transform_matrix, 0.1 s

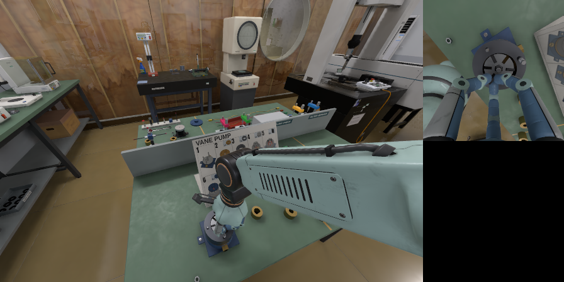R 250 157 93, -6 5 -100, 74 -67 -7, 3, tips 0 -12 147, 8 5 145, -6 4 146. Base. Camera 68 207 571, 79 -3 -62, -3 -100 0
matrix: 0.670 0.740 -0.056 0.250 0.742 -0.668 0.049 0.157 -0.001 -0.074 -0.997 0.093; gripper: 0.003; thumb: 0.000 -0.012 0.147; index: 0.008 0.005 0.145; middle: -0.006 0.004 0.146
base: 0.000 0.000 0.000

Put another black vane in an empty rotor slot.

gripper: 0.008; thumb: 0.000 -0.015 0.147; index: 0.011 0.006 0.145; middle: -0.009 0.006 0.146
